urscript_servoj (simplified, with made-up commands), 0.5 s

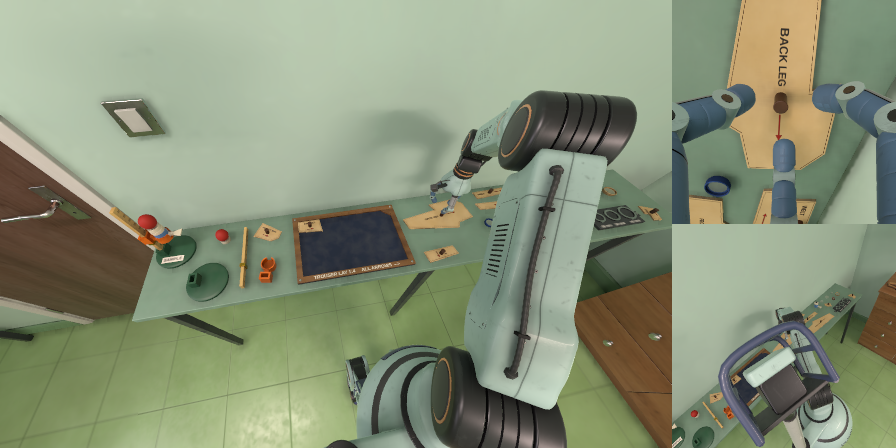R joints 29 43 83 5 48 -12, 499 -283 81, 1 1 -100, 94 -34 0, 45, tips 0 -31 147, 27 15 147, -27 16 147. Torso joints 292. Base. Camera 42 198 713, 57 -10 -82, -17 -98 0
servoj([0.5064, 0.7558, 1.4430, 0.0881, 0.8399, -0.2177])
rq_move(173)
set_thumb([0.000, -0.031, 0.147])
set_index([0.027, 0.015, 0.147])
set_middle([-0.027, 0.016, 0.147])
set_torso([0.292])
set_base([0.000, 0.000, 0.0000])

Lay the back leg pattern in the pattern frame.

servoj([0.5350, 0.8678, 1.3757, 0.0957, 0.7968, -0.2547])
rq_move(180)
set_thumb([0.000, -0.029, 0.147])
set_index([0.024, 0.014, 0.146])
set_middle([-0.025, 0.014, 0.147])
